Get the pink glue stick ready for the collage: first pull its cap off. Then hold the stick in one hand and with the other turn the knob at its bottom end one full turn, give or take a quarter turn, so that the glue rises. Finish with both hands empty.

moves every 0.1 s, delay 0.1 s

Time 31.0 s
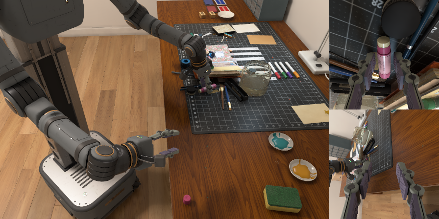C543 R503647372572538558499584446042e400620392 L544682481530595510455505589032e467622531

L498496500
L497489500
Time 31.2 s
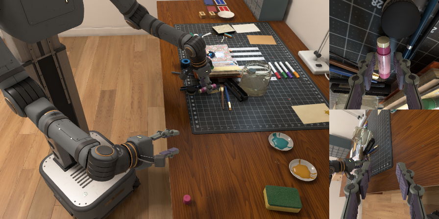C543 R503647372572538558499584446042e400620392 L544682481530595510455505589032e467622531

L495477499
L494464498
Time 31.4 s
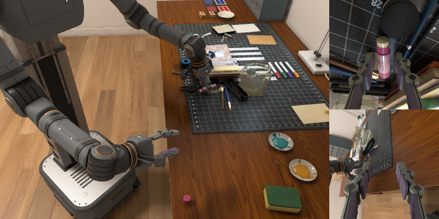C543 R503647372572538558499584446042e400620392 L544681481530595510455505589032e468622531

L492454497500500500528
L491450497
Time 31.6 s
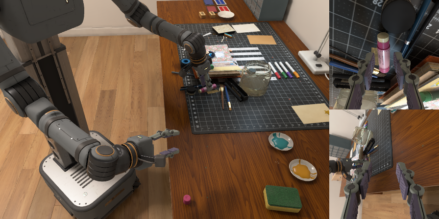C543 R503647372572538558499584446042e400620392 L543677481531595510455505589032e469620533

L492453498
L493461498
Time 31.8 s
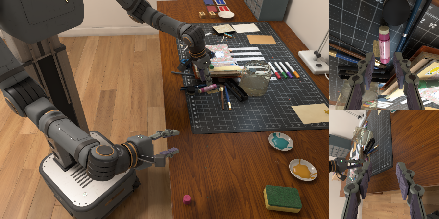C543 R503647372572538558499584446042e400620392 L542669480531595510455505589032e471616536

L495473499
hold
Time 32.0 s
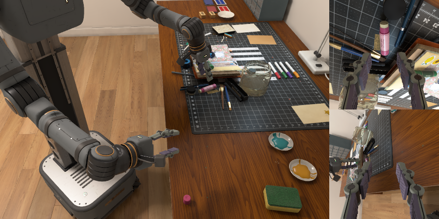C543 R503647372572538558499584446042e400620392 L541662480531595510455505589050e474613539

hold
hold
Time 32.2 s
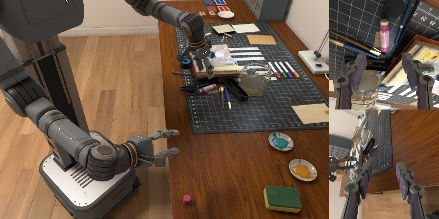C543 R503647372572538558499584446042e400620392 L540659480531595510455505589060e476611540

hold
hold
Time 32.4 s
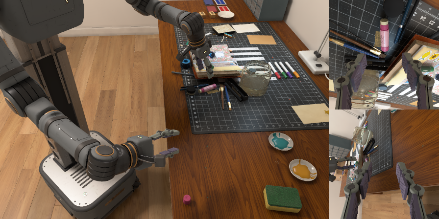C543 R503647372572538558499584446042e400620392 L540659480530595510455505589060e476611540

hold
hold
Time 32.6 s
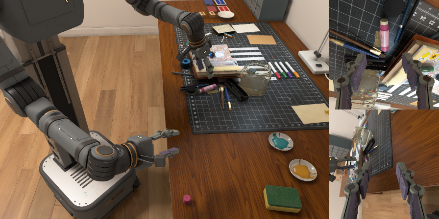C543 R503647372572538558499584446042e400620392 L540659480530595510455505589060e476611540

hold
hold
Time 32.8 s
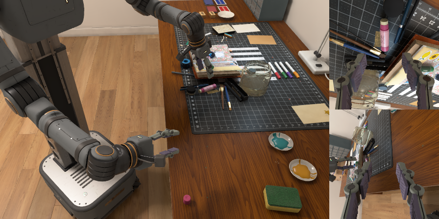C543 R503647372572538558499584446042e400620392 L540659480530595510455505589060e476611540

hold
hold
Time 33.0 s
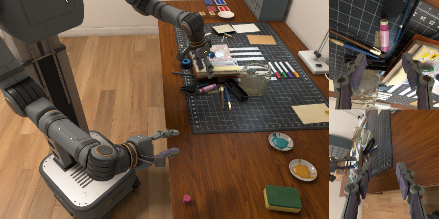C543 R503647372572538558499584446042e400620392 L540659480530595510455505589060e476611540

done
